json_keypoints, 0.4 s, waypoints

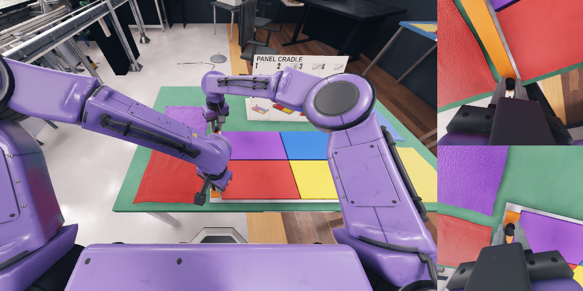R 563 13 82, -1 1 -100, 42 -91 -1, 21. L 302 12 71, 0 0 -100, -54 -84 0, 21. Base. Head 0 54. Camera 123 0 561, 58 0 -81, 0 -100 0
{"right": {"points": [563.5, 12.6, 201.6, 554.3, 31.9, 81.7, 571.4, -5.2, 81.4]}, "left": {"points": [302.6, 12.4, 191.2, 291.3, -4.9, 71.2, 313.1, 29.3, 71.1]}, "base": [0.0, 0.0, 0.000], "head": [0.002, 0.949]}

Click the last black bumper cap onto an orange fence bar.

{"right": {"points": [563.4, 12.6, 201.7, 556.3, 27.3, 81.8, 569.3, -0.6, 81.5]}, "left": {"points": [301.9, 13.3, 184.9, 296.0, 4.7, 65.0, 306.8, 21.6, 64.9]}}
